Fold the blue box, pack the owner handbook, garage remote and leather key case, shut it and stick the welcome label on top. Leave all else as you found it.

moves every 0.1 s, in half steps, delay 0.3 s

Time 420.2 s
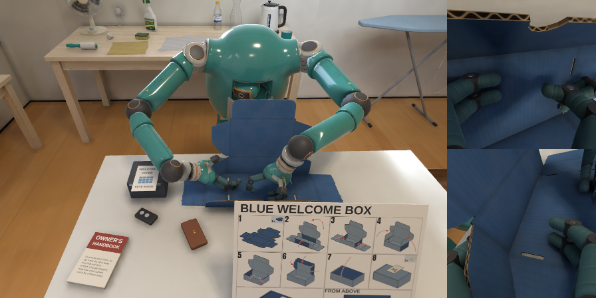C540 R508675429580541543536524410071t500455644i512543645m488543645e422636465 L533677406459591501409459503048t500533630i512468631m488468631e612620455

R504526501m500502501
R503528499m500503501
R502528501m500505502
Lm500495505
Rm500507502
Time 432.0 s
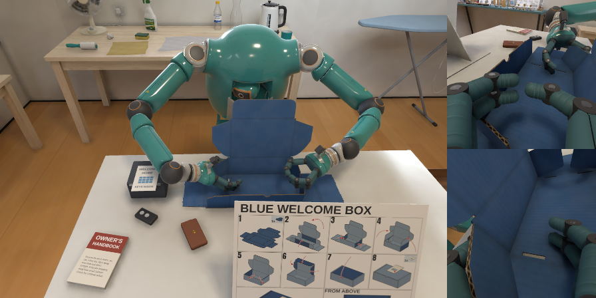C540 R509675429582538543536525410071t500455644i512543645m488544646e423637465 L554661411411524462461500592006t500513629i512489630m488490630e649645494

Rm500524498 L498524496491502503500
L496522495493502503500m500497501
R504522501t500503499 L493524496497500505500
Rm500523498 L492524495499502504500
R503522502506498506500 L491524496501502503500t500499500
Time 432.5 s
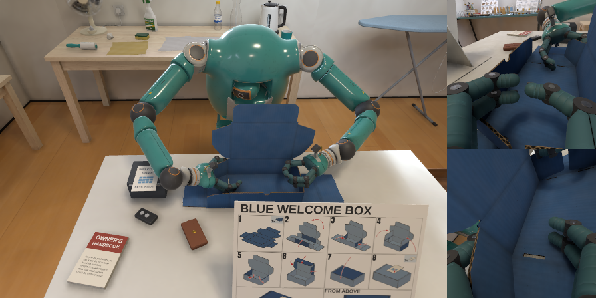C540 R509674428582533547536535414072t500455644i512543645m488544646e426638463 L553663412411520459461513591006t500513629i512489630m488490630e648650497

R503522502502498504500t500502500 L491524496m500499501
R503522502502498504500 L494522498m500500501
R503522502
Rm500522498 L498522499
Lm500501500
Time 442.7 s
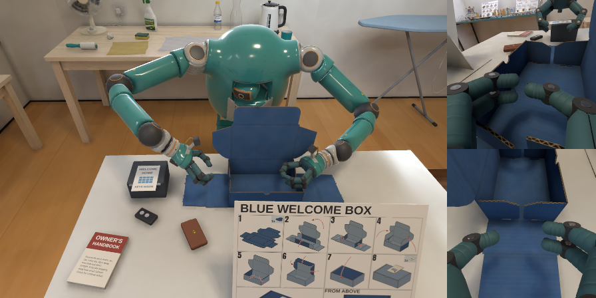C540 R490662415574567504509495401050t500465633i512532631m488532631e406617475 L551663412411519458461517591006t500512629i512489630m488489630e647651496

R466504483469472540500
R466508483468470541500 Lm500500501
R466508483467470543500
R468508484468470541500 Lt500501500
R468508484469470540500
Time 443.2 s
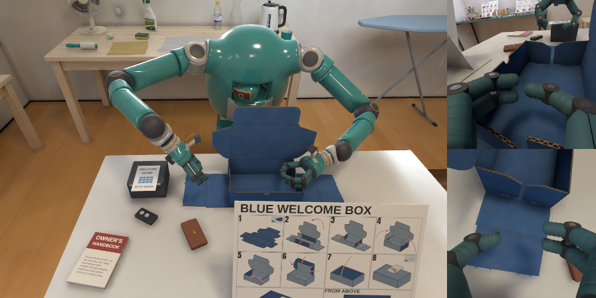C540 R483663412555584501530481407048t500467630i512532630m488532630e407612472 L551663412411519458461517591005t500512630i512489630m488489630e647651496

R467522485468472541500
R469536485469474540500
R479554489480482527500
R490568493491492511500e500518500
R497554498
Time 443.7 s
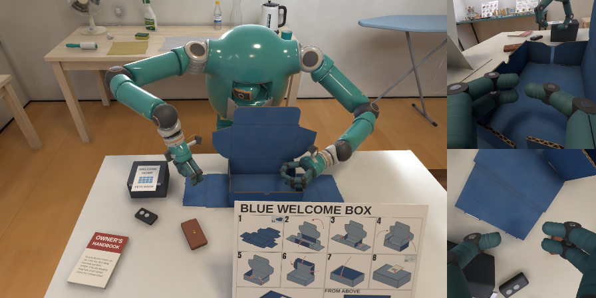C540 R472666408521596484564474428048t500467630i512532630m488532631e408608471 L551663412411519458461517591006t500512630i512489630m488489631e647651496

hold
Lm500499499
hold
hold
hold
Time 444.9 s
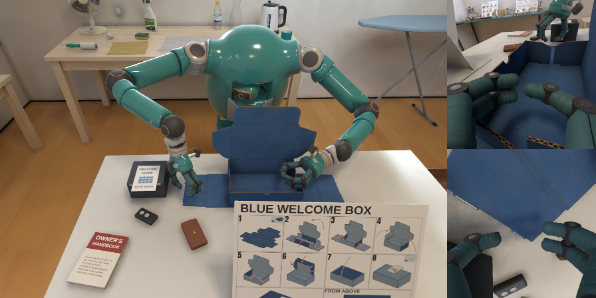C540 R469677407511596476573475436048t500467630i512532630m488532631e408611471 L551663412411519458461517591005t500512629i512489630m488489631e647651496

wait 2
R501504496 Lm500501500
R497508493
R495510492
R499512494
R499514497 L499522502
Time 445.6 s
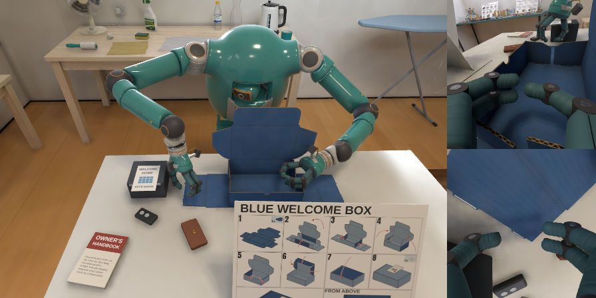C540 R469677407511596476573475436048t500467630i512532630m488532631e408611471 L551663411411519458461518590006t500512629i512489630m488489631e647652496

R501514498
R501512498
R501512498
R499514497 Lt500501500
R499514497
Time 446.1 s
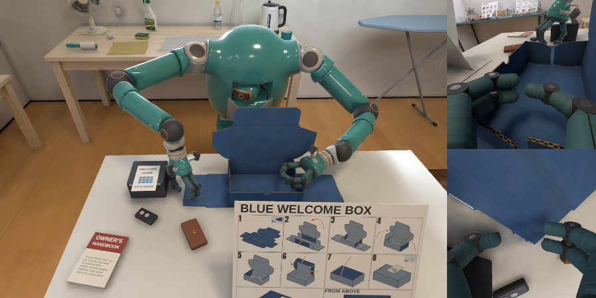C540 R468681406511596476573475436048t500467630i512532630m488532631e408612471 L551663411411519458461518590005t500512629i512489630m488489631e647652496

R501502498 Lm500499500
hold
hold
hold
R499502497
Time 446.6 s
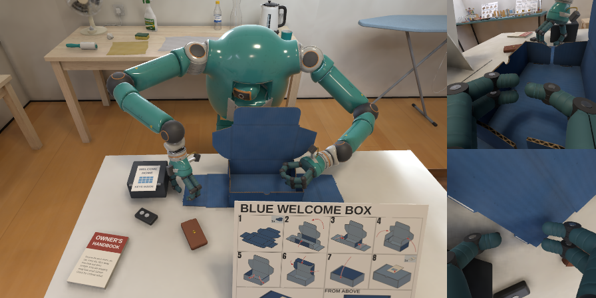C540 R468682406511597476573476436047t500467629i512532630m488532631e409613471 L551663411411519458461517591006t500513629i512489630m488489630e647652496

Lm500500501
R504502498
R511504498 Lt500499500
R518506498
R523506498
R520504499t500499501 Lm500501500
R516504501
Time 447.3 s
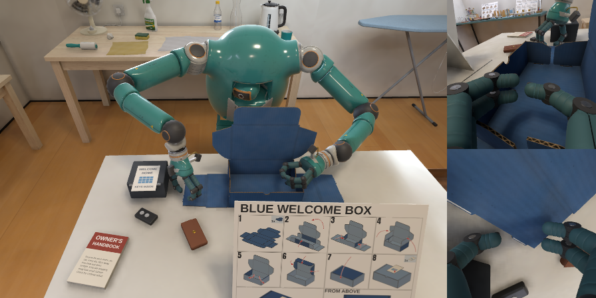C540 R469682406511596476573476436048t500467629i512532630m488532631e409613470 L551663411411519458461517591006t500512629i512489630m488489631e647652496

R513504502
R515500503501500498500t500503500 Lt500501500m500501499
R516496501
R517492499t500505499
R513488499t500506498
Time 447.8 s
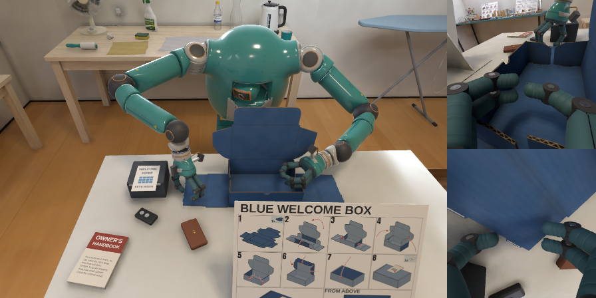C540 R471681406510597476574476437051t500464630i512532630m488532631e410614469 L551663411411519458461517591005t500512629i512489630m488489631e647652496

R514484500t500508498
R513480499 L499522502m500499500
R514474500t500508499 Lm500499500
R519468500 Lm500501500
R524464499t500508499 Lm500501500
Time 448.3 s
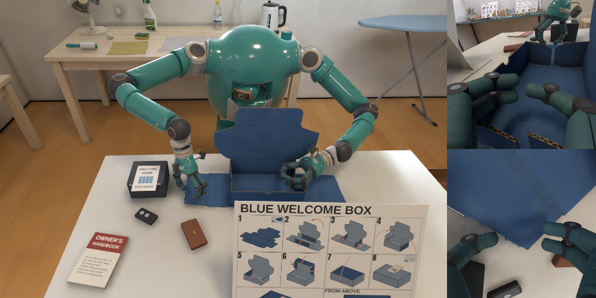C540 R473678406510597476574477437051t500463631i512532630m488532631e411613468 L551663411411519458461517591006t500512629i512489630m488489630e647652497

R525468497
R518484498t500507500 Lt500500501
R510498499
hold
Rt500504500 Lm500501500
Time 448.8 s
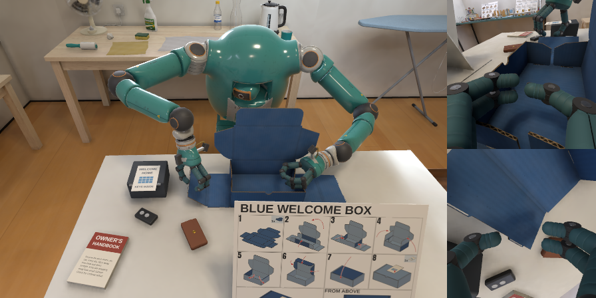C540 R476670406511597476574476437047t500467630i512532630m488532631e412610467 L551663411411519458461517591006t500512629i512489630m488489631e647652497

hold
R514494497t500503500
R523478498
R532466499t500502500 Lt500500499m500502500
R533462500501500498500t500499499
R536464500t500497499
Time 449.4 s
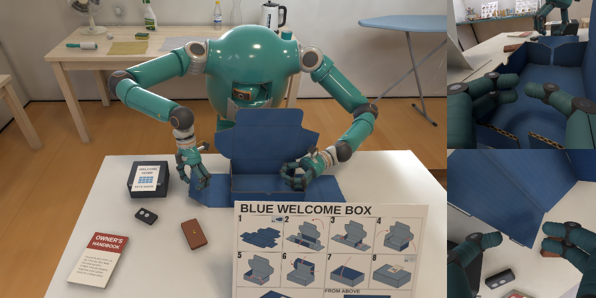C540 R476669407511597476574476436046t500468631i512532630m488532631e412610467 L551663411411519458461517591006t500512630i512489630m488488631e647652496

R539468499502500497500t500497499 Lt500501500
R543472500505500496500t500498499e525488480
R543476500505500496500e529488478
R550480499504500493500
R559484500507500493500
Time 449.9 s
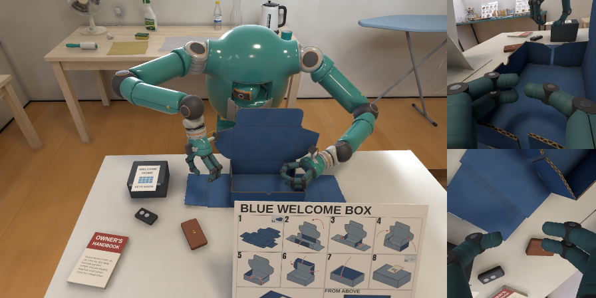C540 R486659407513596477573475437047t500468630i512532630m488532631e417608462 L551663411411519458461517591005t500512629i512489630m488489631e647652496

R569486500508500491500
R574492500509500489500 L499524502
R574502500508502491500
R572514499505502492500 Lm500501499
R568528501503500495500
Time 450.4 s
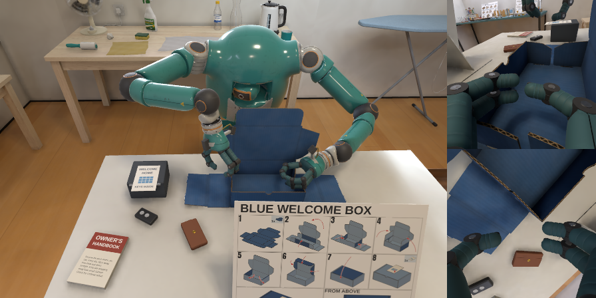C540 R501654407518597482572474435048t500467630i512532630m488532631e427607455 L551663411411519458461517591006t500512629i512489630m488489631e647652496

R561542502e541518484
R546548503501500498500e531518489
R524548506
R505548510 Lm500499500
R492544509
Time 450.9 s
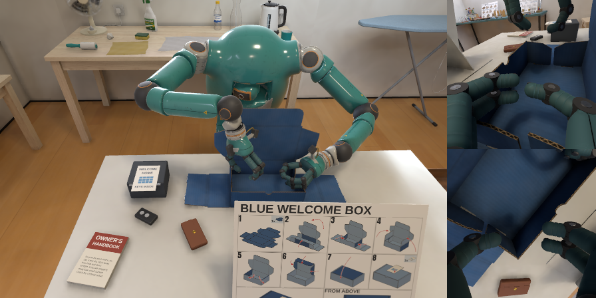C540 R520659408524596487570474433048t500467630i512532630m488532631e440611449 L551664411411519458461518591006t500512629i512489630m488490630e647652496

R490534505
R496516499
R498506499
Lm500501500
Lm500501501
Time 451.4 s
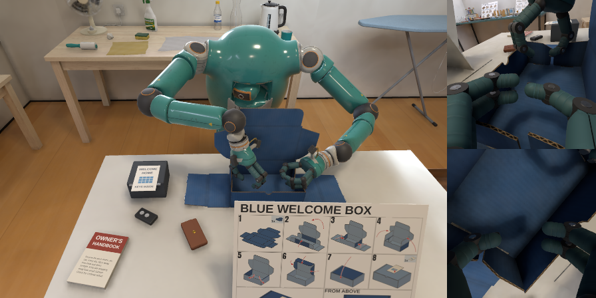C540 R522670411524596487569473433048t500467630i512532630m488532631e440617449 L551664411411519458461518591006t500512629i512489630m488489630e647652496

hold
hold
Lt500499500
R501500498
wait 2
Lt500501500
R502498497 Lm500501499
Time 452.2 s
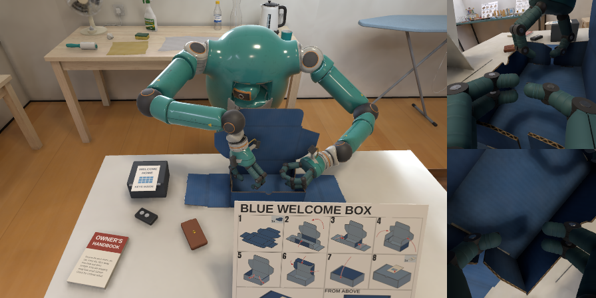C540 R522670411524596487569473433048t500467630i512532630m488532631e440617449 L551664411411519458461518590005t500511629i512489630m488489631e647652496

R515472488
R526440481500502500500
R506420483 Lt500501501
R470420490499500502500
R435440494497498505500e457458515
R411466494493496510500
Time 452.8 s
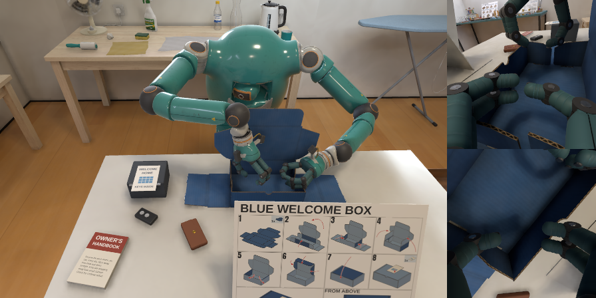C540 R525661409524596486569473433048t500467630i512532630m488532631e443614448 L551664411411519458461518590005t500512629i512489630m488489630e647652496

R398486496489494514500
R395496496489494514500
R398512496490496512500
R400526492493496510500
R405542493e438502548 Lt500500499
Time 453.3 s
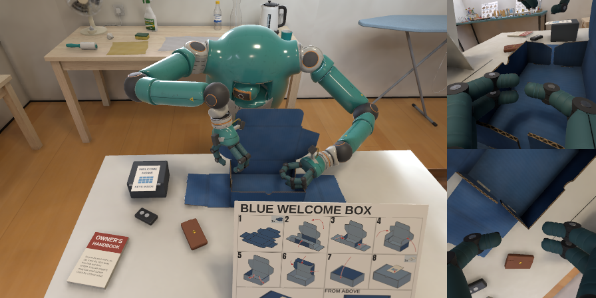C540 R503649407517597480573474437048t500467630i512532630m488532631e431605453 L551664411411519458461518591006t500512630i512489630m488489630e647652496

R413554494499500502500e446504546
R423566493
R435572494
R456576495
R477576495
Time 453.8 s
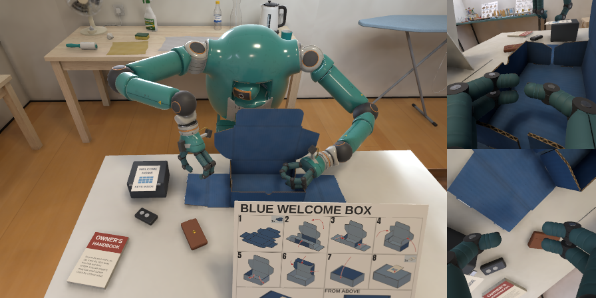C540 R477659407512596477576475440048t500467630i512532630m488532631e413605466 L551664411411519458461518591005t500512629i512489630m488489630e646652497

R492550497
R499520497
Lt500501501m500500501
hold
R501502498
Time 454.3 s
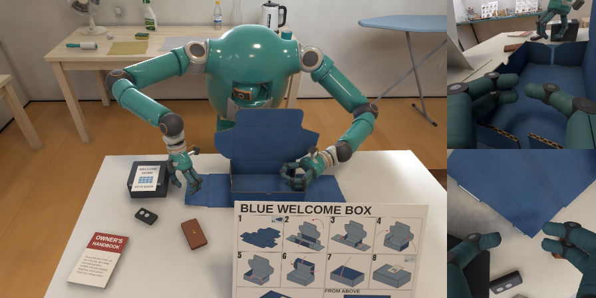C540 R469675407513596477576476440048t500467630i512532630m488532631e408611471 L551664411411519458461518591005t500512629i512489630m488489630e646652497

R503516499
R506530499 Lm500500499
R510530499
R516522498 Lm500501499
R520512499
R520504499 Lt500500499
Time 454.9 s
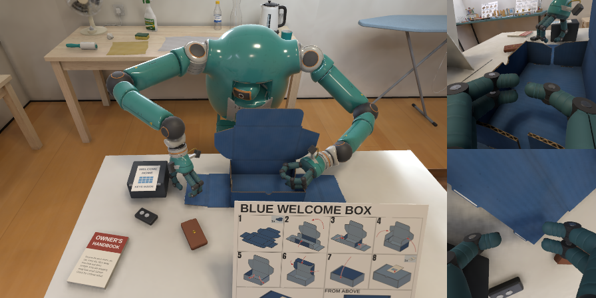C540 R470679407513596477576476440048t500467630i512532630m488532631e409612471 L551664411411519458461518591006t500513630i512489630m488489631e646652497

R517494499
R514486500
R514480500
R514476500e504482493 Lm500501500
R514472500t500504499e504482493
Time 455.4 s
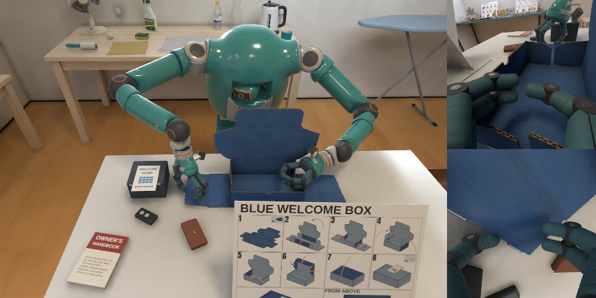C540 R474680407512596477576476440050t500465630i512532630m488532631e411614469 L551664411411519458461518591006t500512629i512489630m488489630e646652497

R514470500
R517472499 Lt500500501
R517474499t500504500
R514482500
Rt500504500
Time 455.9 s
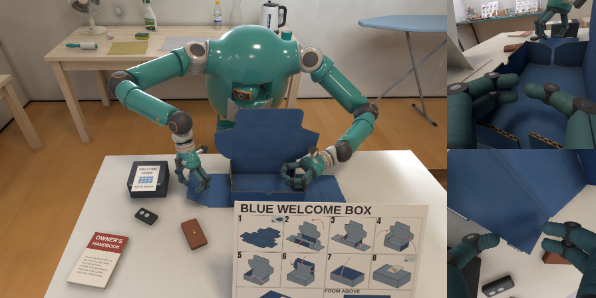C540 R476673407512596477576476440049t500466629i512532630m488532631e411611468 L551664411411519458461518590006t500512629i512489630m488489630e647652496

hold
hold
R516486498
R527472499
R534466498t500502500
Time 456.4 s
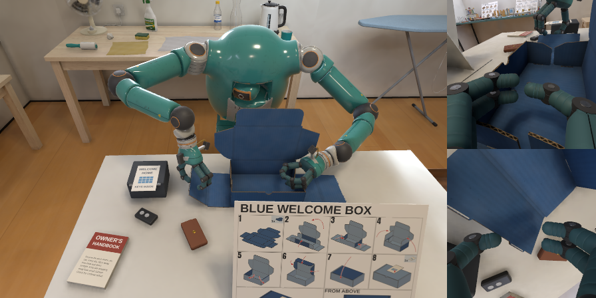C540 R477670407512596477576476440047t500467629i512532630m488532631e412610467 L551664411411519458461518591006t500512630i512489630m488489631e647652496

R536468500
R536472500
R537474498t500501500
R540476500503500499500
R542476498
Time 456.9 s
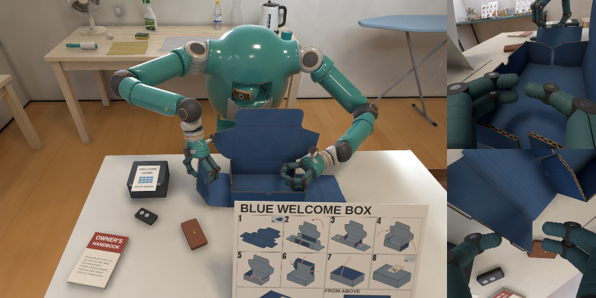C540 R484662407512596477576476440047t500468629i512532630m488532631e415608464 L551664411411519458461518591006t500512630i512489630m488489631e647652496

R542480498t500500501
R539482499 Lt500500499
R524492499
Lm500501501
R501502498 Lt500501500
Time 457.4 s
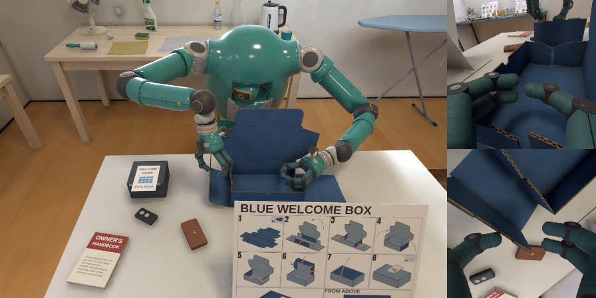C540 R494655407512597477576476439047t500467630i512532630m488532631e422607458 L551664411411519458461518590006t500512630i512489630m488489630e647652496

Rt500500501
L499522502
L499520502500500507500m500501499
Rt500499500 L499516502t500501501
L501516503500502507500
L502514501498502506500
hold
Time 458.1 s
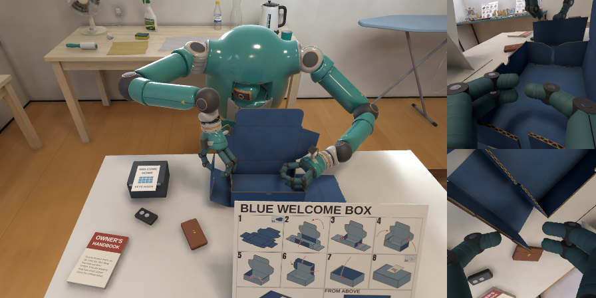C540 R496654407512597477576476439048t500467631i512532630m488532631e425606457 L551663411411519458461518590006t500512629i512489630m488489631e647652496

hold
Rt500501500 L499514502t500499500
hold
hold
R524506496505500492500 Lm500500499
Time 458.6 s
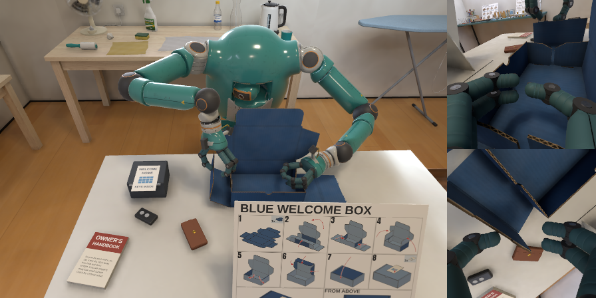C540 R496655407512597477576476439049t500466631i512532630m488532631e424606457 L551663411411518458461518590006t500513630i512489630m488490631e646653497

R545508493511500486500
R554506494510500488500e531506482 Lt500501500
R554500497507500490500t500502500
R555500500505502492500
R555504500505502492500 Lm500500501
R555510500503500495500
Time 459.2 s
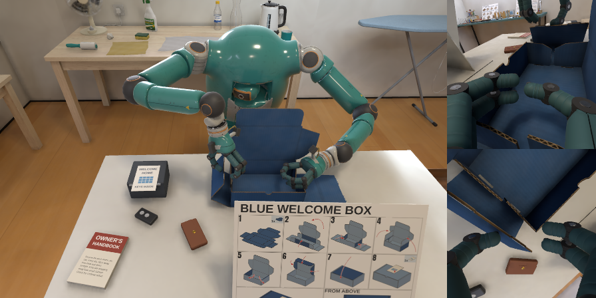C540 R505655407520597484574474438049t500466631i512532630m488532631e429608454 L551663411411518458461518590005t500512630i512489630m488489630e646653497

R550514499502500497500 L499512502
R532510499
Rt500501501
Rt500500501
hold
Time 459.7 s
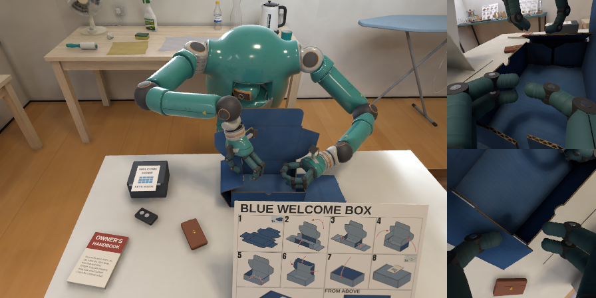C540 R519657407525596487572473436047t500467631i512532630m488532631e439610449 L552663411411518458461518590006t500512630i512489630m488489631e646653497

hold
R516520501
R530536505t500499500
R524544511
R507542512t500498500 L499514502
R496542509
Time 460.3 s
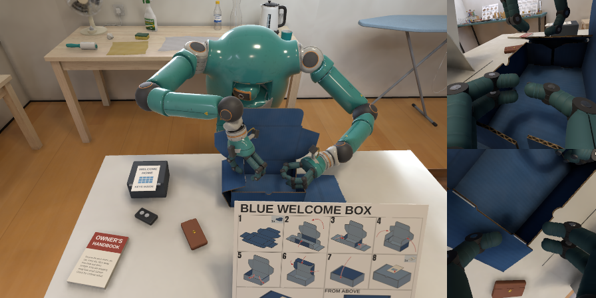C540 R521658407525596487572472436047t500468632i512532630m488532631e440611449 L551663411411517458461518590006t500512630i512489630m488489631e646653497

R492552512 Lm500500499
R493546510t500495502 Lt500500499
Rt500493503
hold
Rt500491503
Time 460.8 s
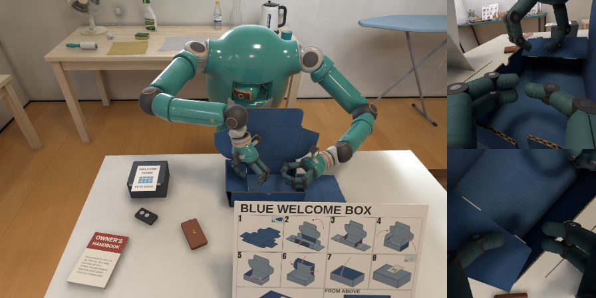C540 R523665409524596487573473437043t500472629i512532630m488532631e442615448 L552663411411517458461518590006t500512630i512489630m488489631e646653497

Rt500490503
R493530503t500489503 Lt500500501m500501501
R494520501
R493508500t500488503e481500507
R493506500t500488503
Rt500489502 L497512501
